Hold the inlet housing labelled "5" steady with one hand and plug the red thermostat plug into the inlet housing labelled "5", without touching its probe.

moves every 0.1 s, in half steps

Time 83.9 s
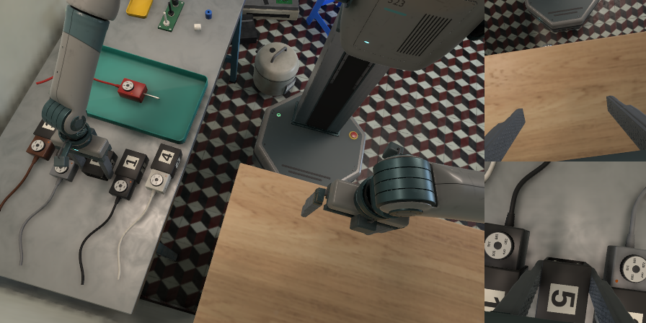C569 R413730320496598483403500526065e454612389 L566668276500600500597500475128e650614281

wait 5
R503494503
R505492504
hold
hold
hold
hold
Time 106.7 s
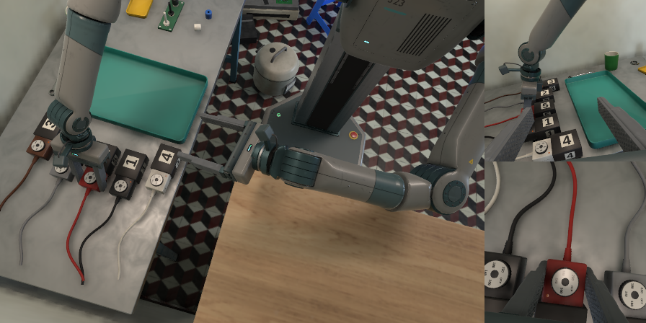C569 R411730310491594467404500527057e455611386 L485672325415536539542500591100e626666296

hold
hold
hold
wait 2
R503492503
R504478507
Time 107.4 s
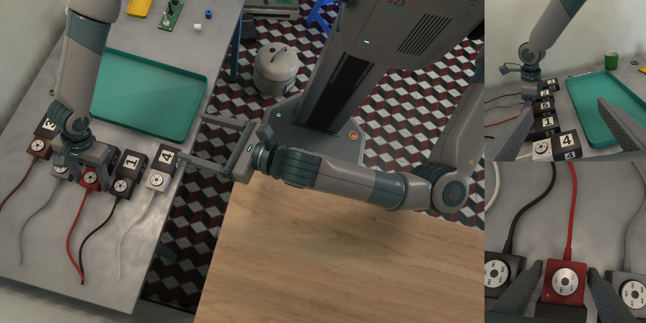C569 R411730310491594467404500527070e455611387 L485672325415536539542500591100e626666296

R506460514
R509430526
R513404533e504432543
R515388540e508420550
R515386540
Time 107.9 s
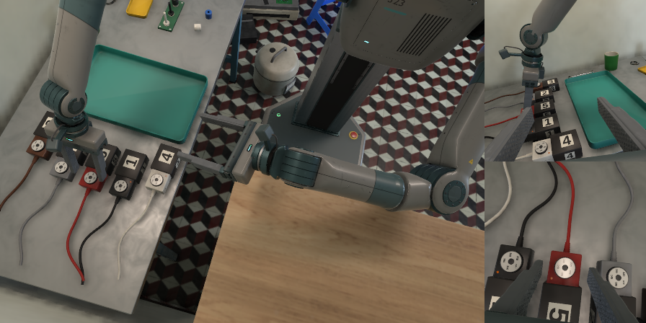C569 R412715315491594466404500527070e455601394 L485672325415535539542500591100e626666296

R514404536
R510426528
R507454519
hold
hold
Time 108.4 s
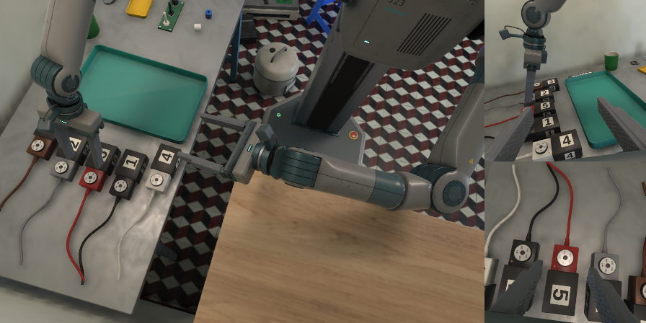C569 R413704319491594467404500527070e457591401 L485672325415535539542500591100e626666296

hold
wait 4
R504494501
hold
hold
hold
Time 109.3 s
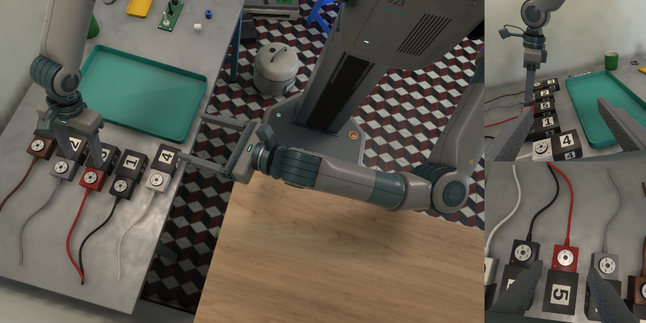C569 R413704319491594467404500527070e457591401 L485672325415536539542500591100e626666296

hold
hold
hold
hold
hold
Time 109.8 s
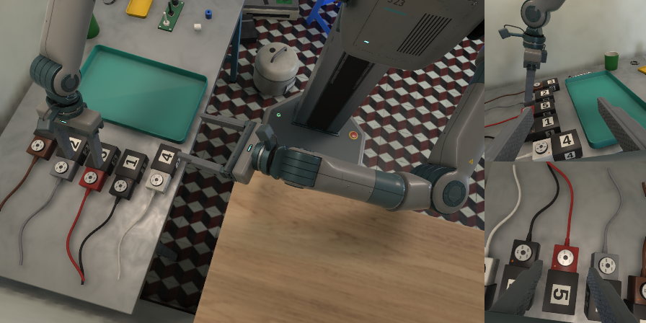C569 R413704319491594467404500527070e457591401 L485672325415536539542500591100e626666296

done
